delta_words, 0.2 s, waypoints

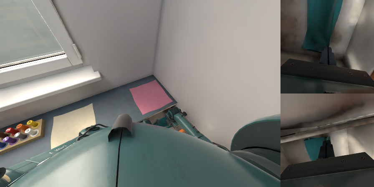R 244 774 296, 15 99 2, 46 -5 -89, 2. L 69 776 209, 14 99 3, 46 -4 -89, 2. Base. Head -8 52. Camera 1398, 0 79 61, 100 0 0

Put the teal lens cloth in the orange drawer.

R right 4 up 8 near 7 tipnear 1 close 2 L right 3 up 8 near 7 tipnear 1 close 2 B500500500
